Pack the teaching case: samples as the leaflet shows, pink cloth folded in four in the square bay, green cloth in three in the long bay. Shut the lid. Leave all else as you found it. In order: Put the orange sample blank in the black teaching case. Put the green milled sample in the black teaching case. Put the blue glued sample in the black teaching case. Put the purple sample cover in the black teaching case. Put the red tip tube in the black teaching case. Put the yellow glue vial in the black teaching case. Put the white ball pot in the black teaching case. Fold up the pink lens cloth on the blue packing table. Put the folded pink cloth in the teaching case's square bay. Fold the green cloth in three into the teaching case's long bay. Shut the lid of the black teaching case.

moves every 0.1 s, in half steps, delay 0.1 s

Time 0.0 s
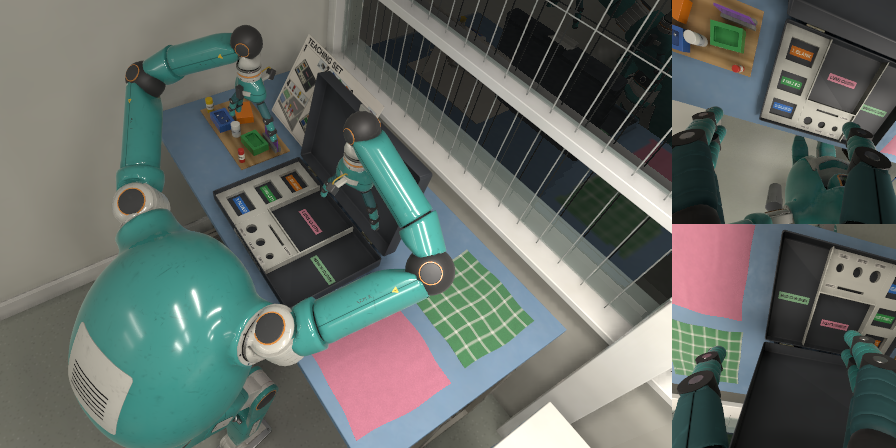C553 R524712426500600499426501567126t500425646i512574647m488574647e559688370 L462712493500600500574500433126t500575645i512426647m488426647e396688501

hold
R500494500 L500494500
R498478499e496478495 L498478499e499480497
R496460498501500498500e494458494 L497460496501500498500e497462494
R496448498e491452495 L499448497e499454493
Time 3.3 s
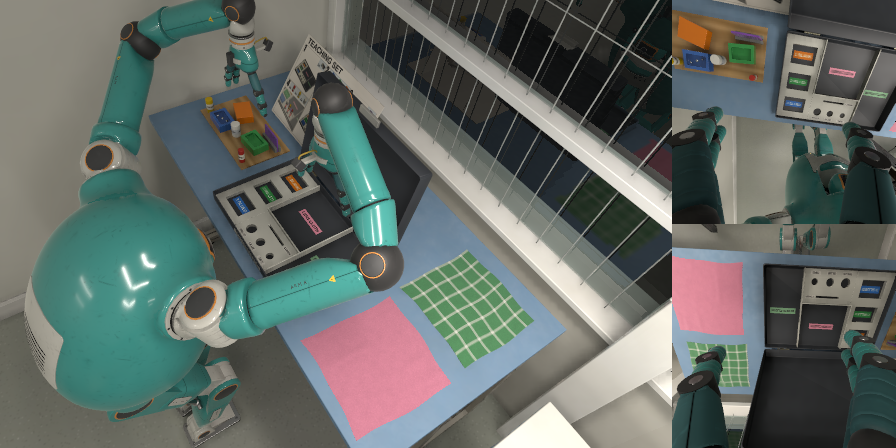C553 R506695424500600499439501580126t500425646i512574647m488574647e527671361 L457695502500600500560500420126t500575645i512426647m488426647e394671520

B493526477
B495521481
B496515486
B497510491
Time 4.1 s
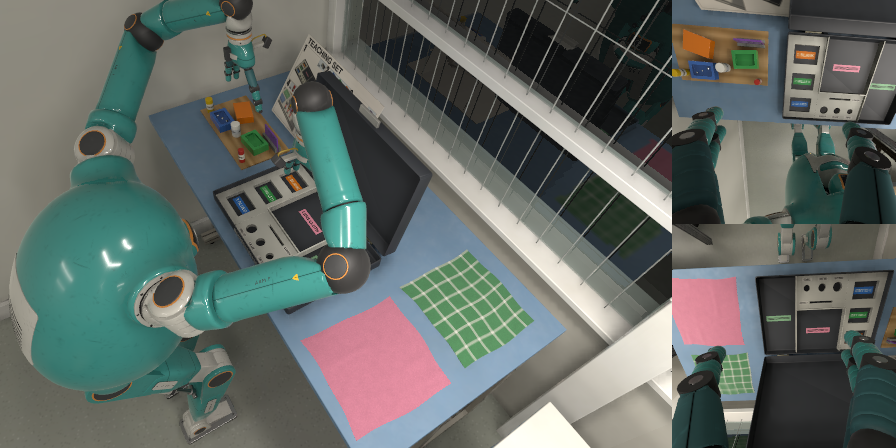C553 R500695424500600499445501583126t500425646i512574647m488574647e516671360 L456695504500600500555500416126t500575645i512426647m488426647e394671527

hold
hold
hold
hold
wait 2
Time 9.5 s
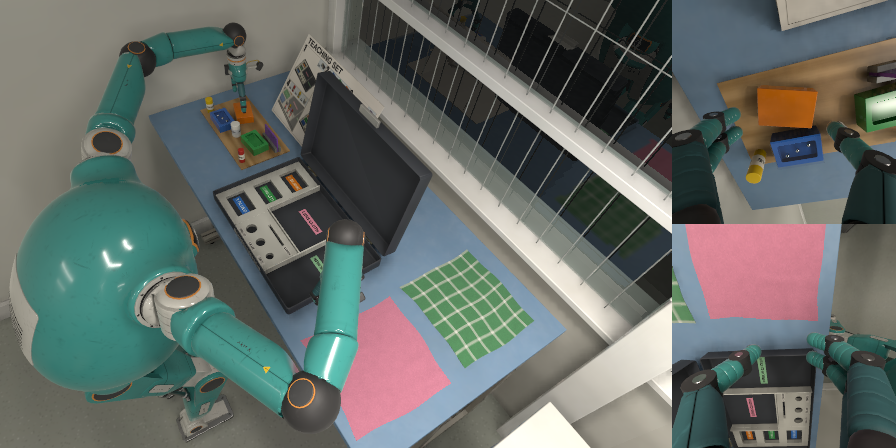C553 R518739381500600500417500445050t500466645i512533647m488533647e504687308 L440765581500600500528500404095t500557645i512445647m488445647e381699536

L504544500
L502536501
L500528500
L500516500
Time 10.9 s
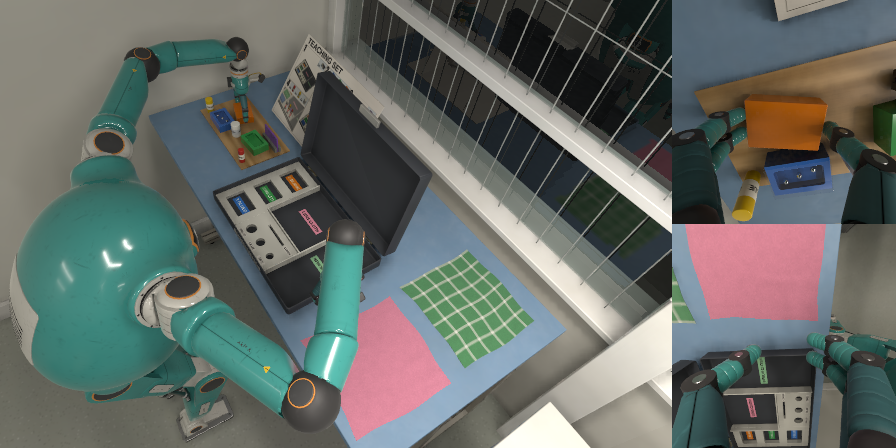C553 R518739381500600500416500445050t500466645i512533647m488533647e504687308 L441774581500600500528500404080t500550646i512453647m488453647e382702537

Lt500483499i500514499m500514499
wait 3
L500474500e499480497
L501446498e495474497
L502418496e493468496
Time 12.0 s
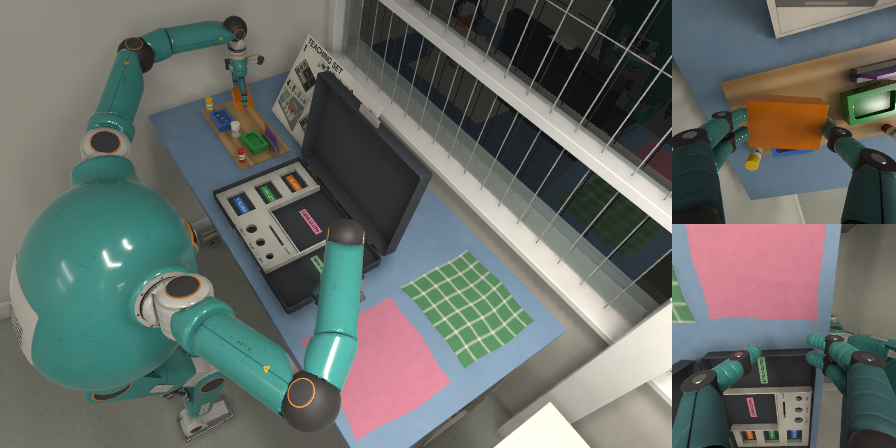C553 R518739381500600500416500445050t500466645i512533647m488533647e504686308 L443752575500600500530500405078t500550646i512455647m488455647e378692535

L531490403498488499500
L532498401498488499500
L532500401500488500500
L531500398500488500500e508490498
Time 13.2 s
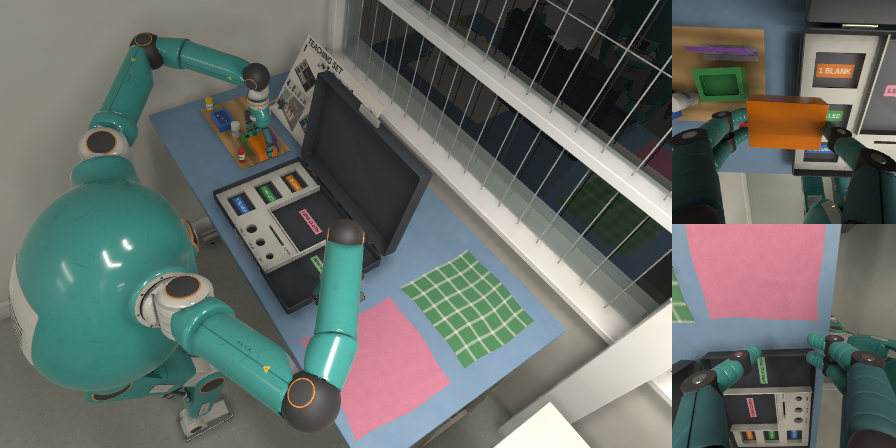C553 R518739381500600500416500445050t500466645i512533647m488533647e504687308 L467750511500600500553500415078t500550646i512455647m488455647e398690532

L589522462e591510472
L571542475
L547558485
L523554495
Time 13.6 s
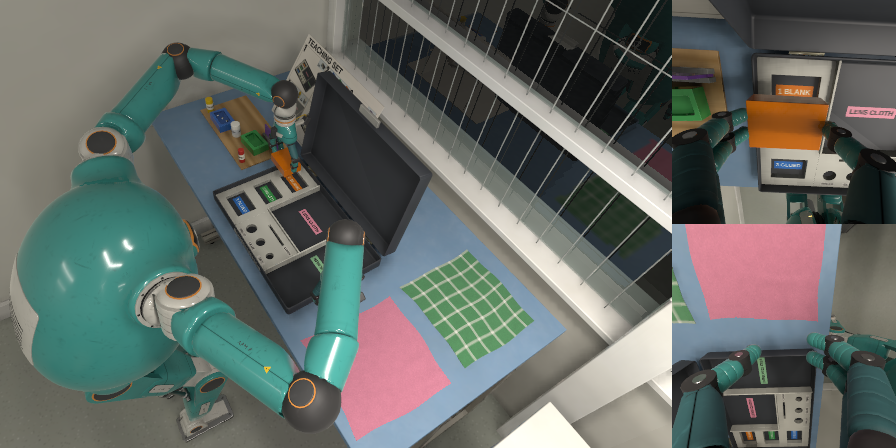C553 R518739381500600500417500445050t500466645i512533647m488533647e504687308 L484758504499600500554501416078t500550646i512455647m488455647e414695527

L507536499
L499516502
L497504501
hold
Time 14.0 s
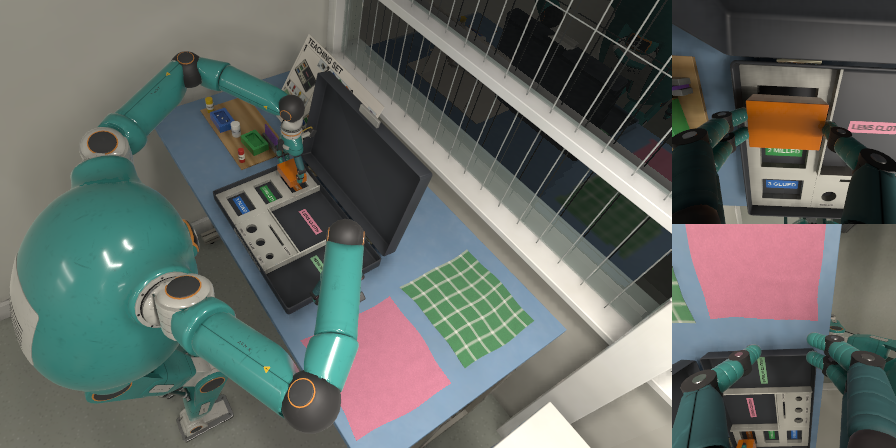C553 R518739381500600500417500445050t500466645i512533647m488533647e504687308 L486765503500600500554500416078t500550646i512455647m488455647e415697527

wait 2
L500502500
L502506501
L504508500
L506510501
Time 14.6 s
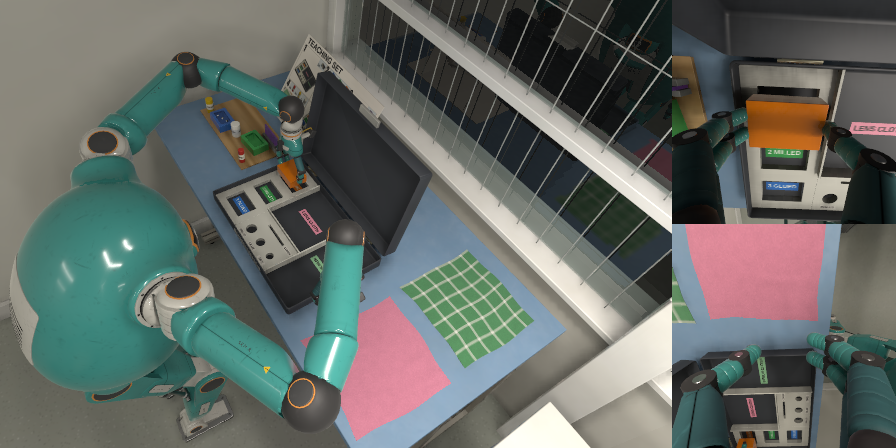C553 R518739381500600500416500445050t500466645i512533647m488533647e504687308 L486766503500600500554500416078t500550646i512455647m488455647e416698527

L504510502
L502510501500498500500
L503510499
L504510500
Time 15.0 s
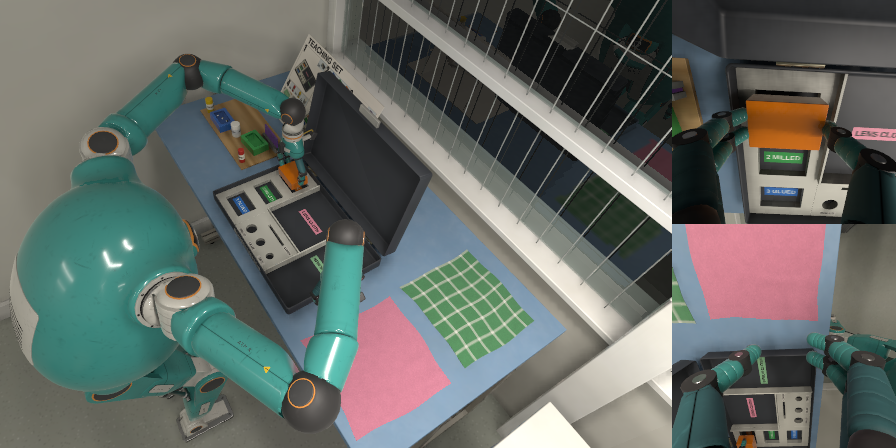C553 R518739381500600500416500445050t500466645i512533647m488533647e504687308 L487768504500600500554500416078t500550646i512455647m488455647e416699527

L502510501
L499510502
L500510500
L500510500
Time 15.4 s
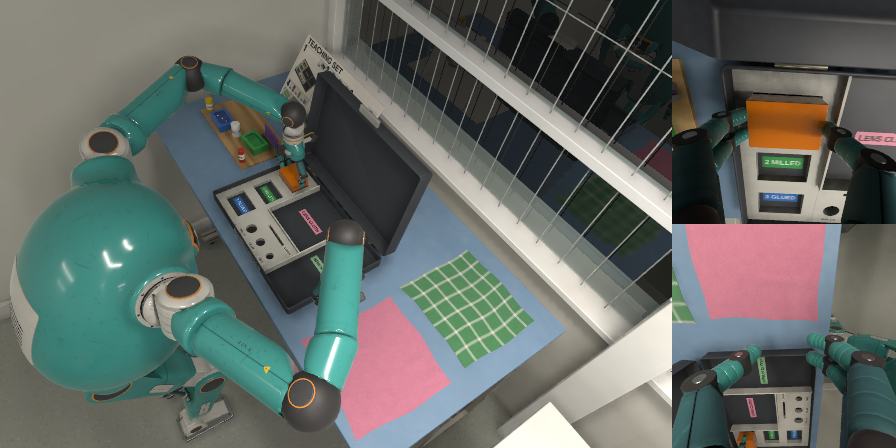C553 R518739381500600500417500445050t500466645i512533647m488533647e504687308 L487771504500600500554500416078t500550646i512455647m488455647e417700527

L500510500
L500510500
L500510500
L500508500
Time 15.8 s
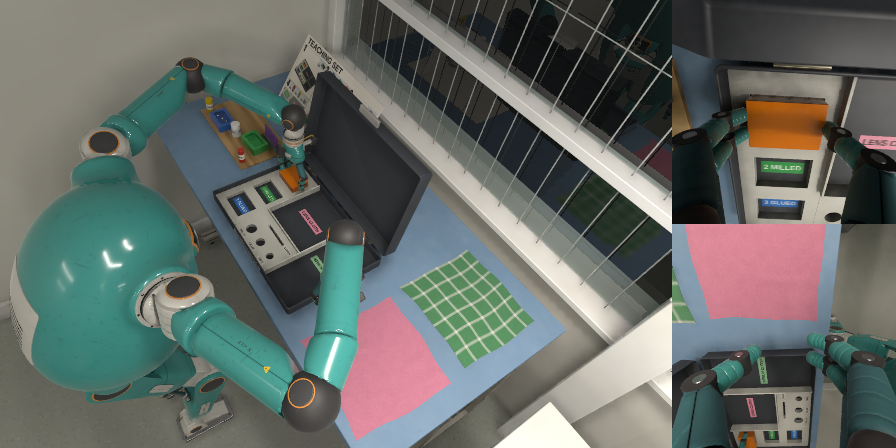C553 R518739381500600500417500445050t500466645i512533647m488533647e504687308 L487773504500600500554500416078t500550646i512455647m488455647e417702527

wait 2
L500504500t500490500i500507500m500507500
Lt500499500i500501500m500501500
Lt500501500i500499500m500499500
Lt500503500i500498500m500498500
L500502500t500504500i500496500m500496500
Lt500504500i500494500m500494500
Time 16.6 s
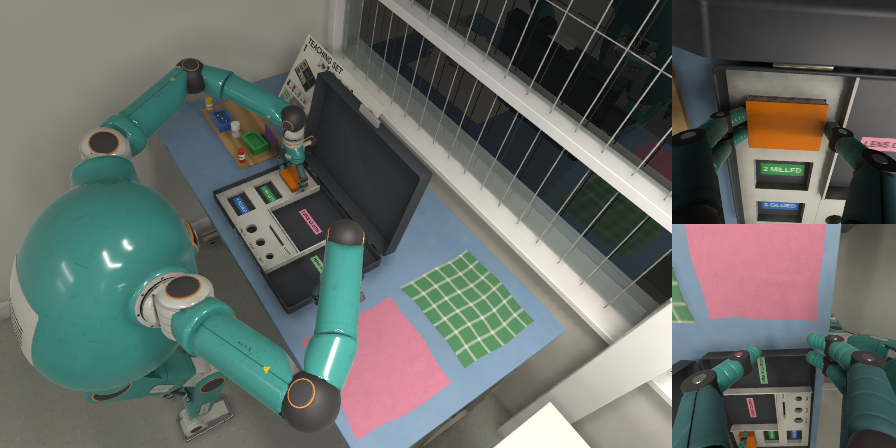C553 R518739381500600500416500445050t500466645i512533647m488533647e504687308 L487774504500600500555500416083t500553646i512453647m488453647e417702527

Lt500501500i500495500m500495500
hold
Li500499500m500499500
Lt500499500
L500488500
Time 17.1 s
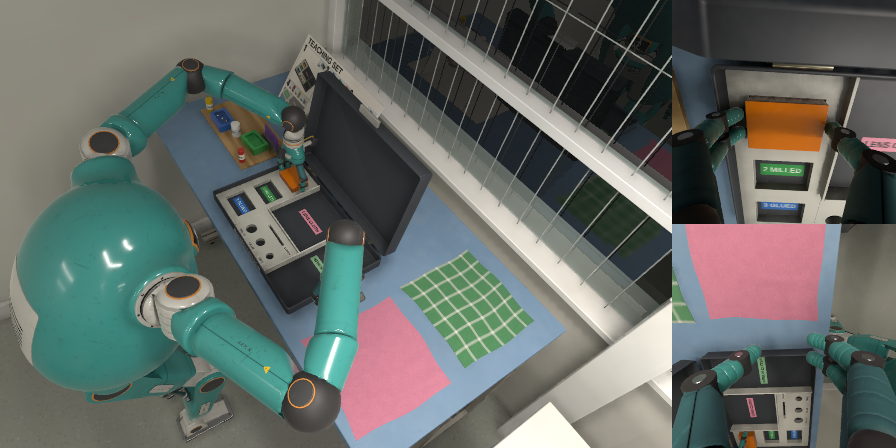C553 R518739381500600500416500445050t500466645i512533647m488533647e504687308 L487774504500600500554500416089t500554646i512448647m488448647e417702527

L500466500
L498440499
L496420500e489456499
L479418500
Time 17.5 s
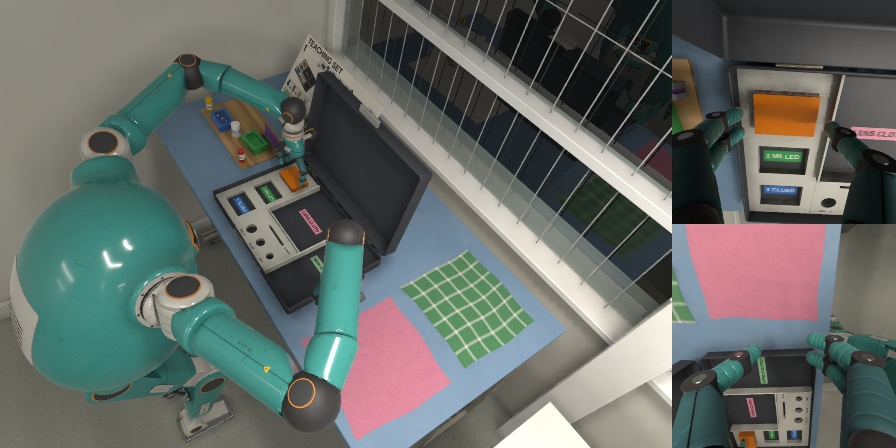C553 R518739381500600500416500445050t500466645i512533647m488533647e504687308 L487762504500600500555500416089t500554646i512448647m488448647e416696527

L447436501
L420460508t500503500i500497500m500497500
L411480521
L419492540498498499500
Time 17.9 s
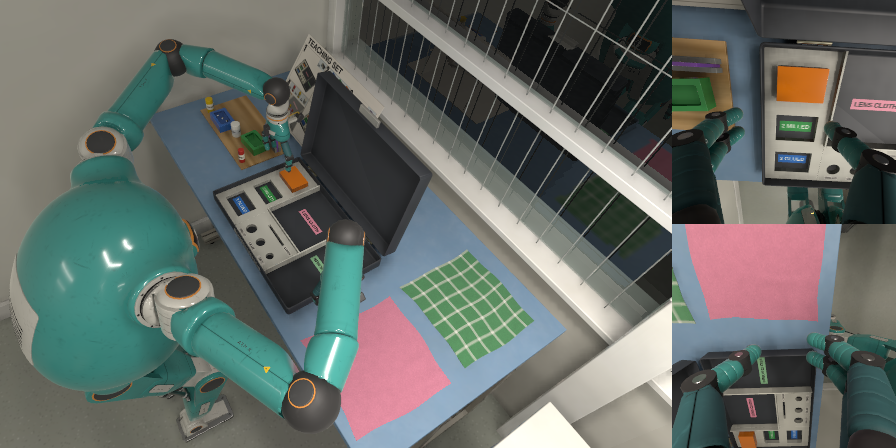C553 R518739381500600500417500445050t500466645i512533647m488533647e504686308 L471752506500600501554500416093t500556646i512446647m488446647e401690532

L439498565497496501500
L459500587499496502500
L472500596501496503500
L475502598501496503500e467496502
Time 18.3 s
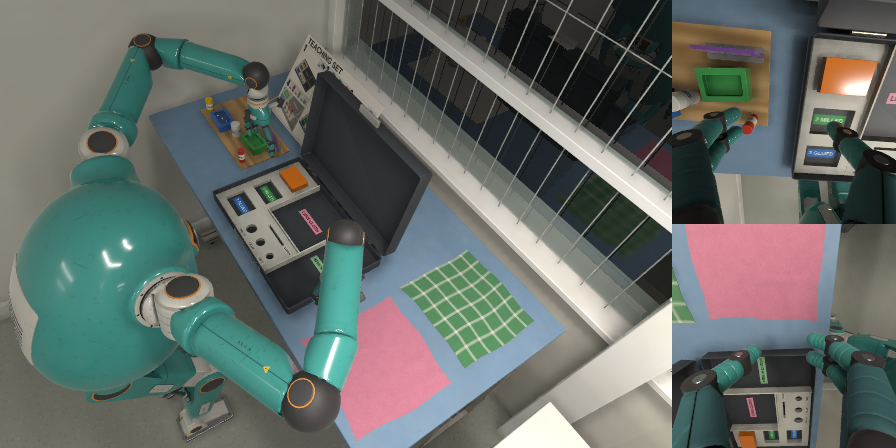C553 R518739381500600500416500445050t500466645i512533647m488533647e504686308 L461752523500600500557500418094t500556646i512445647m488445647e387691535

L476506597500494500500
L479516589
L482536570502498501500
L490546547502498501500
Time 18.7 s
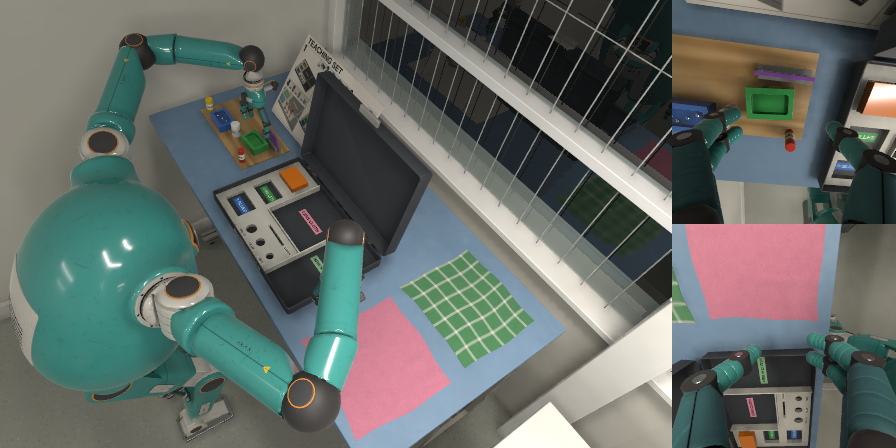C553 R518739381500600500417500445050t500466645i512533647m488533647e504687308 L457756542500600499559499419094t500556646i512445647m488445647e382692535

L497540521
L500526504
hold
hold
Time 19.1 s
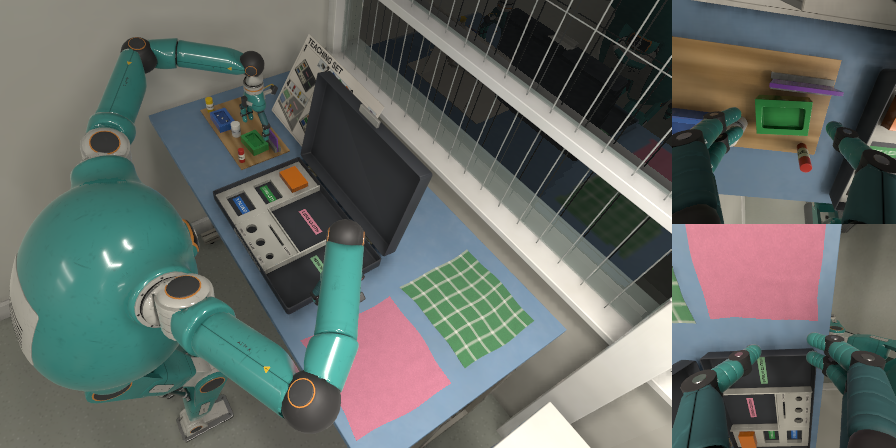C553 R518739381500600500416500445050t500466645i512533647m488533647e504687308 L456762545500600500560500420094t500556646i512445647m488445647e382694536

hold
L500500500
L500502500
L499518502
L498534504
L496542503
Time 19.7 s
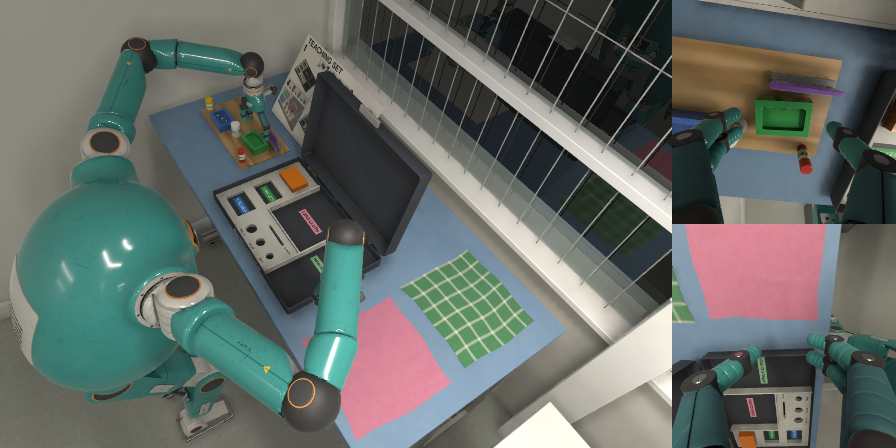C553 R518739381500600500417500445050t500466645i512533647m488533647e504687308 L456764545500600500560500420094t500556646i512445647m488445647e382695536

L497540501
L499532502
L500526500
L500516500
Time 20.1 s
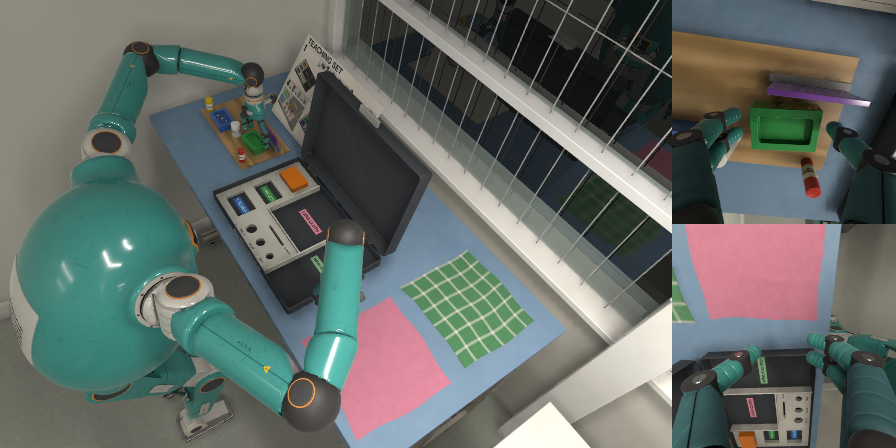C553 R518739381500600500417500445050t500466645i512533647m488533647e504687308 L456772546500600500560500420094t500556646i512445647m488445647e383698536

hold
hold
Lt500494500i500503500m500503500
Lt500493500i500511500m500511500
Lm500511500
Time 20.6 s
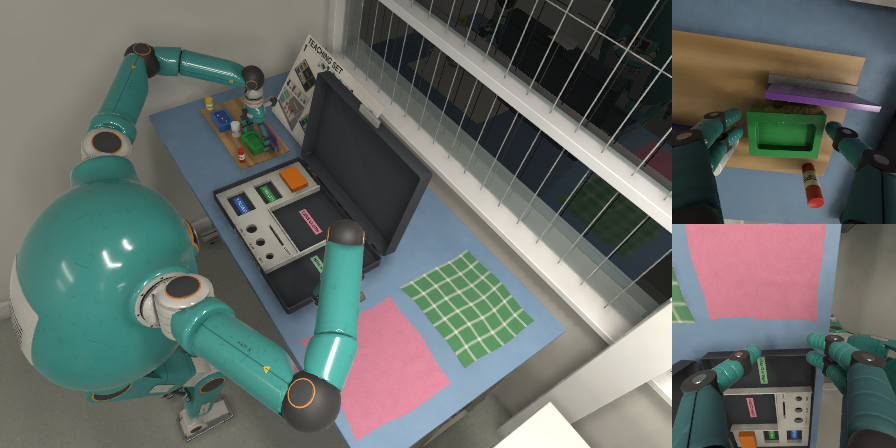C553 R518739381500600500416500445050t500466645i512533647m488533647e504687308 L456774546500600500560500420087t500552646i512448647m488448647e383698536

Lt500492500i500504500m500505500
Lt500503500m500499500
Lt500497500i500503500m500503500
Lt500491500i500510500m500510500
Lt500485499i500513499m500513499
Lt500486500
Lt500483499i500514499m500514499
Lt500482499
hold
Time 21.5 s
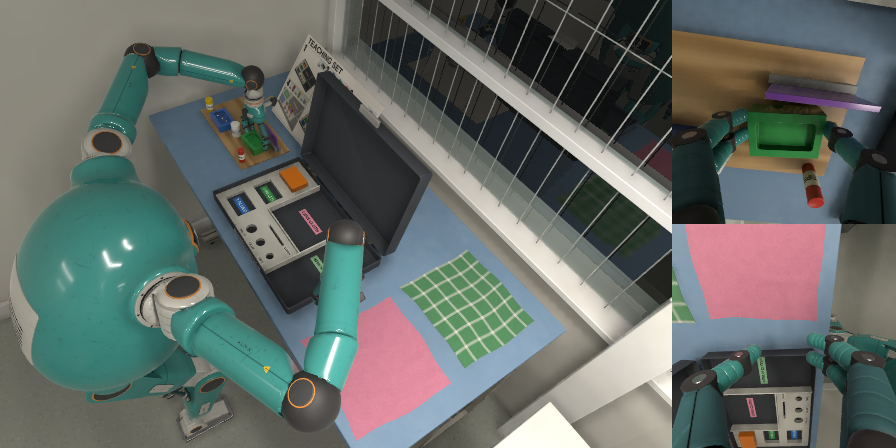C553 R518739381500600500416500445050t500466645i512533647m488533647e504687308 L456774546500600500560500420078t500550645i512455647m488455647e383698536

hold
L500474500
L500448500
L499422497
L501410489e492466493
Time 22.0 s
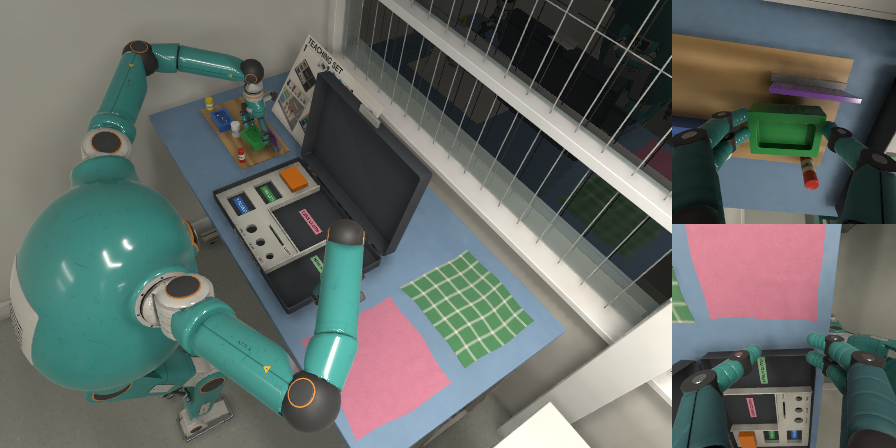C553 R518739381500600500416500445050t500466645i512533647m488533647e504687308 L456764546500600500560500420078t500550645i512455647m488455647e382695536

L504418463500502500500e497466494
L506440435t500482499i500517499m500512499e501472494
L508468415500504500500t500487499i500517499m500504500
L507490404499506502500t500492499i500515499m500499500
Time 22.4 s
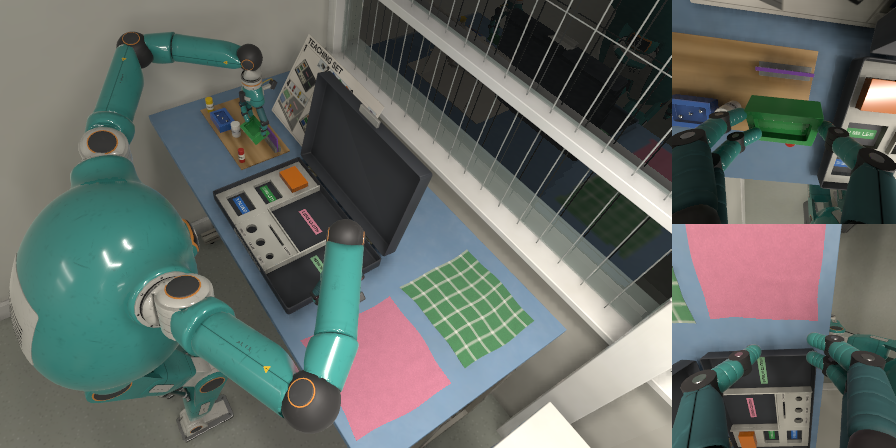C553 R518739381500600500417500445050t500466645i512533647m488533647e504687308 L457750533500600501558500419069t500546646i512451647m488469646e381689535

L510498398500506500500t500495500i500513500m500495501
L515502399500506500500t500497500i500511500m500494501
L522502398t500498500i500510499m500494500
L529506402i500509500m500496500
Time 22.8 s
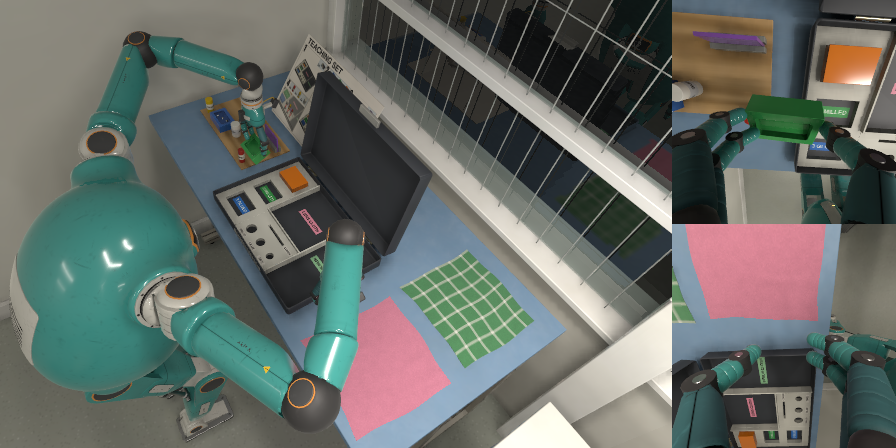C553 R518739381500600500416500445050t500466645i512533647m488533647e504687308 L460750510500600501555501416074t500549645i512452647m488463647e388689534

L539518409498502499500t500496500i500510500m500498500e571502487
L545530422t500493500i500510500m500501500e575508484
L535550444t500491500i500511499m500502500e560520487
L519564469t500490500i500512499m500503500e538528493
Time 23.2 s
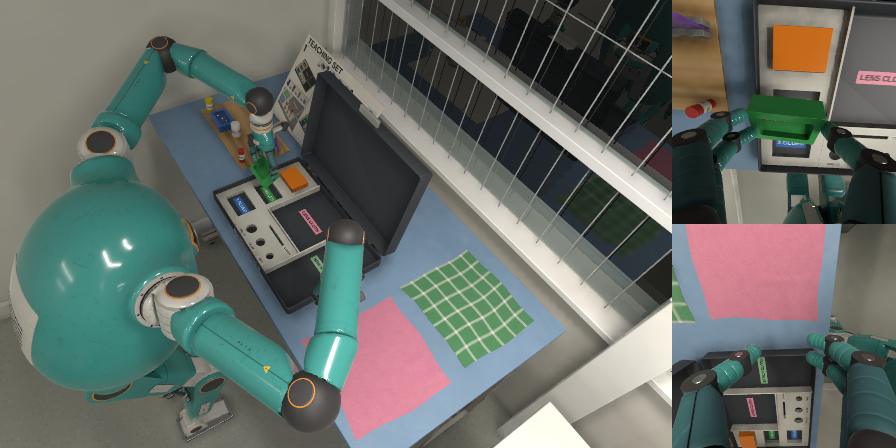C553 R518739381500600500416500445050t500466645i512533647m488533647e504686308 L467756494500600501554500416075t500549645i512453647m488462646e400690532

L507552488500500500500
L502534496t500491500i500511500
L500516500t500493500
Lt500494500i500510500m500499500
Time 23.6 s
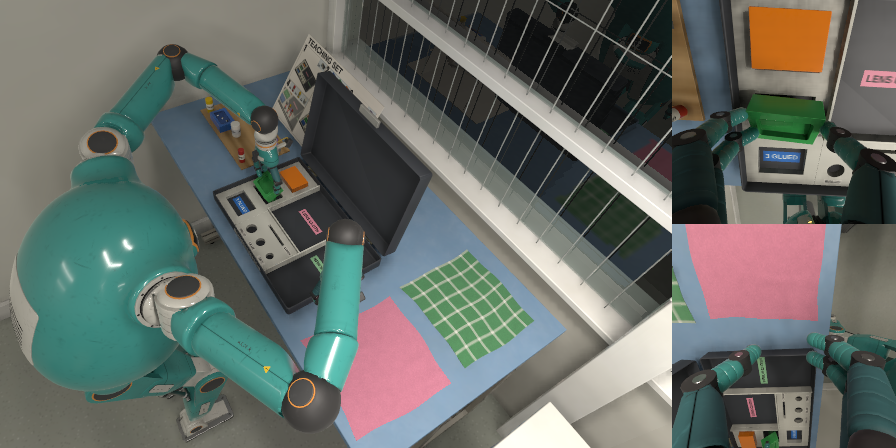C553 R518739381500600500417500445050t500466645i512533647m488533647e504687308 L469766492500600501554501416073t500549645i512453647m488464647e406695531

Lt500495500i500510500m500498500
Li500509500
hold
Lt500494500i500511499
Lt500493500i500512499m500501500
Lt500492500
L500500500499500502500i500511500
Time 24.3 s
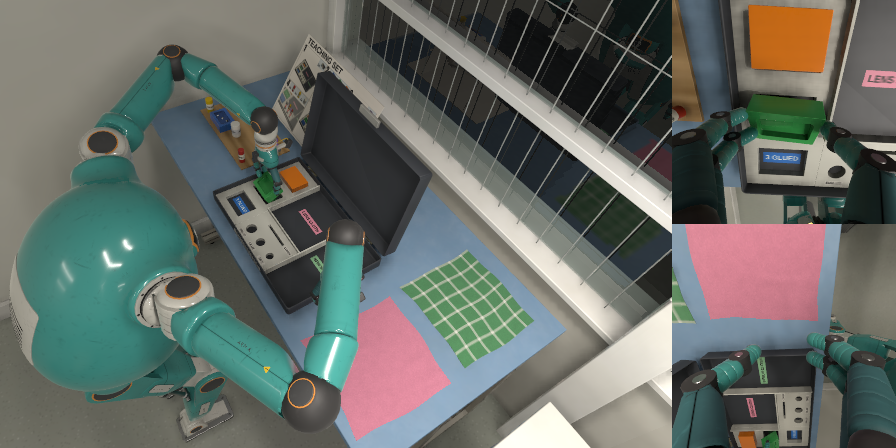C553 R518739381500600500416500445050t500466645i512533647m488533647e504687308 L469766492500600501554501416074t500549645i512453647m488463646e406695531

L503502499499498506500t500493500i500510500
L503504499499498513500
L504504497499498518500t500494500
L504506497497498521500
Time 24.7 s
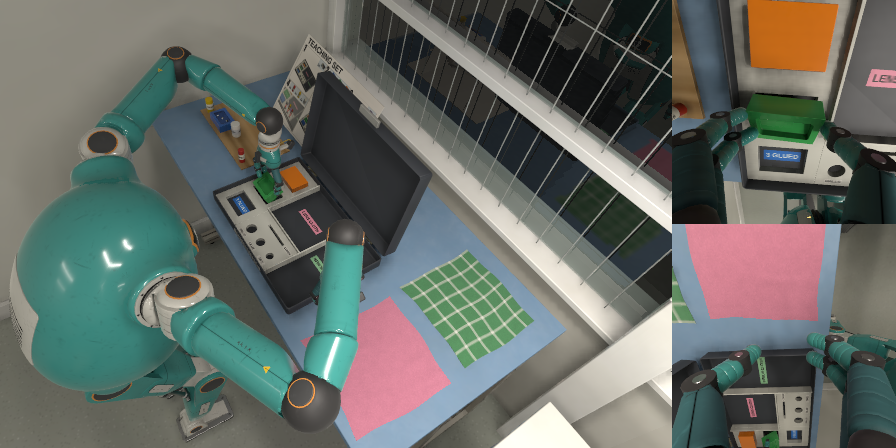C553 R518739381500600500416500445050t500466645i512533647m488533647e504687308 L469767492493600500555504417074t500549645i512453647m488463647e409696530

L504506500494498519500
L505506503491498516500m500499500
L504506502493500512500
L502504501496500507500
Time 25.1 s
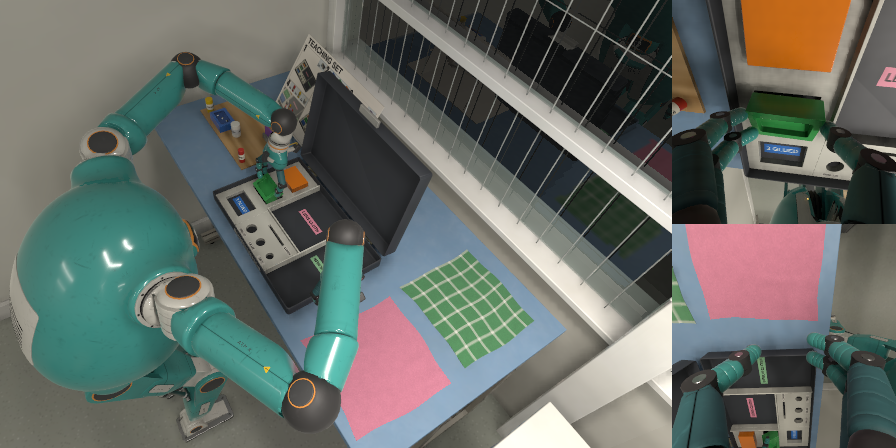C553 R518739381500600500417500445050t500466645i512533647m488533647e504687308 L470768492478597495555508417074t500549645i512453647m488463646e416698527

L502502501498500504500
hold
Lt500493500i500511499m500501500
L500498500
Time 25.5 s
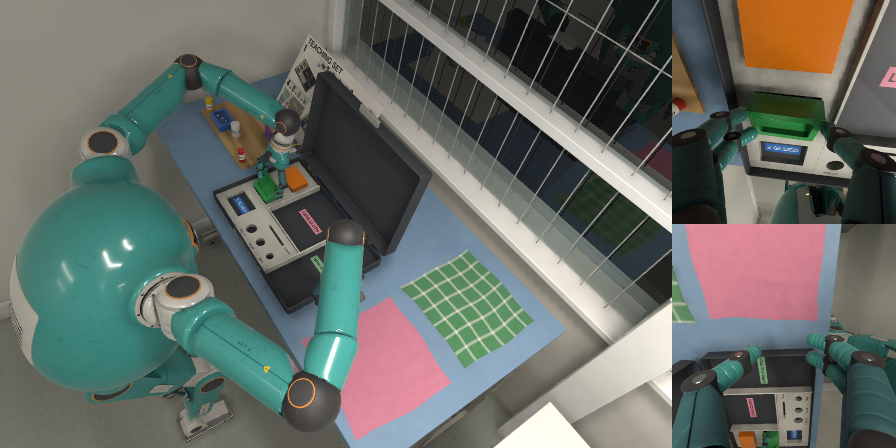C553 R518739381500600500417500445050t500466645i512533647m488533647e504687308 L470768492477597494555508417074t500549645i512453647m488463646e416699527

hold
Li500510500
L500500500497500501500t500494500m500499500
L500504500494500506500i500509500
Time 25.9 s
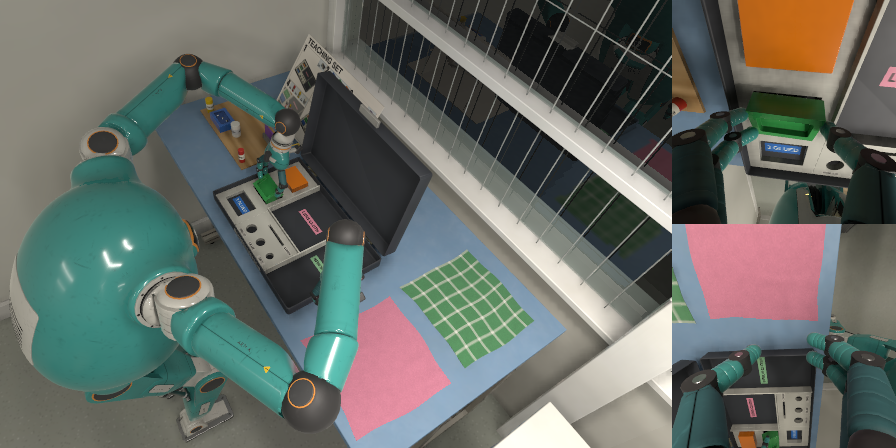C553 R518739381500600500417500445050t500466645i512533647m488533647e504687308 L470768492477597493555507417074t500549645i512453647m488463647e416699527

L502506501493500512500t500495500
L504508502492500514500
L505508503491500513500t500494500i500511500
L504510505490500515500
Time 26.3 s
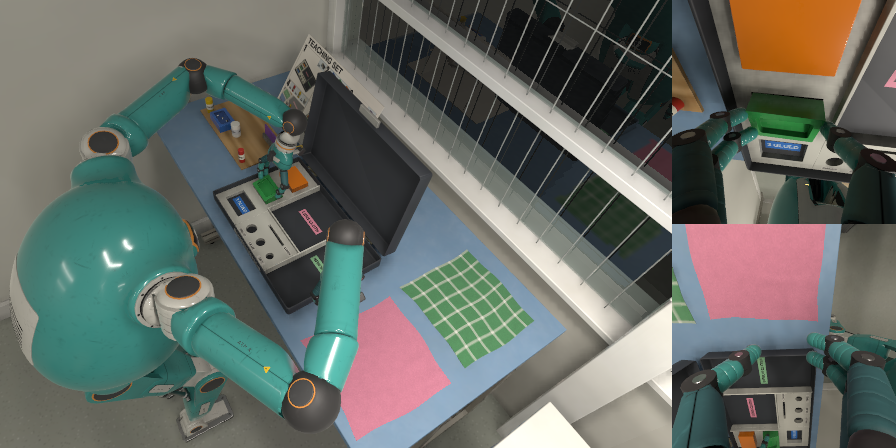C553 R518739381500600500416500445050t500466645i512533647m488533647e504687308 L471770492467594487554507416074t500549645i512453647m488463646e420702525

L507508504492500514500t500493500m500501500
L505508503493500512500
L504506502493500508500
L502504501497500505500
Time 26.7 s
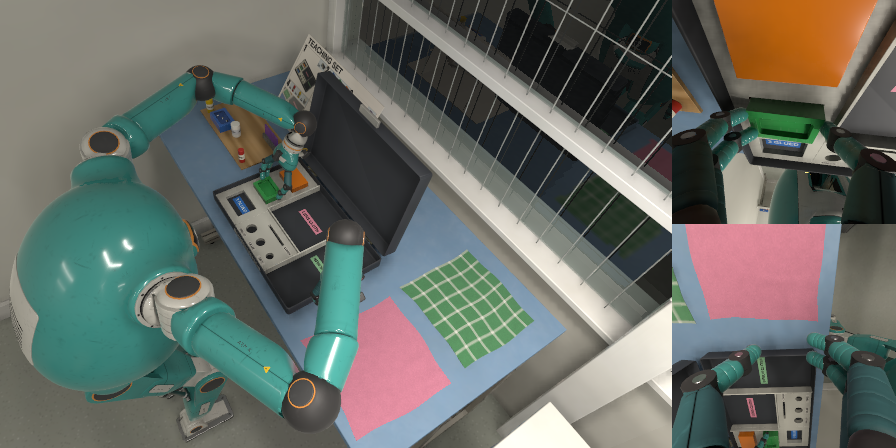C553 R518739381500600500416500445050t500466645i512533647m488533647e504687308 L472772493459589482553507416074t500549645i512453647m488463647e424705523

hold
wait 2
Lt500497500i500505500
Lt500499500i500500501
Lt500502500i500498500m500498500
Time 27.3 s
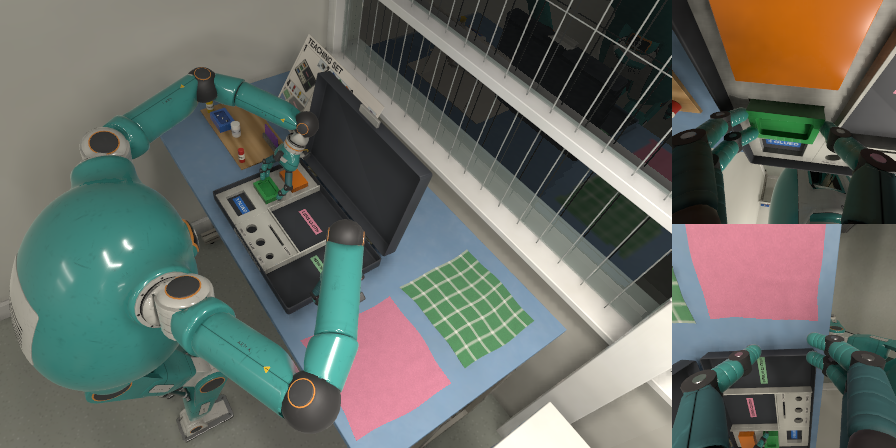C553 R518739381500600500417500445050t500466645i512533647m488533647e504687308 L472772493458589482553508416074t500549645i512453647m488463647e425705523

Lt500503500i500497500m500497500
Lt500504500i500497500m500495500
Lt500506500i500494500m500489500
Lt500502500i500497500m500487500
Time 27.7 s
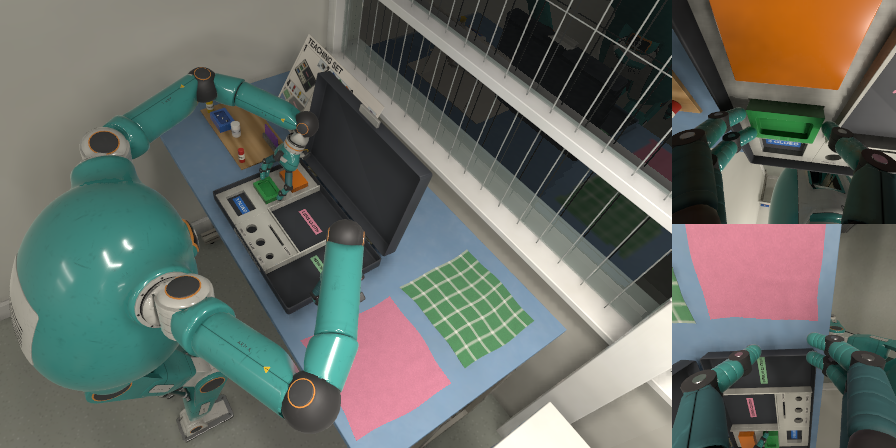C553 R518739381500600500417500445050t500466645i512533647m488533647e504687308 L472772493458589482553508416081t500552645i512449647m488460647e425705523

Li500499500m500489500
hold
hold
hold
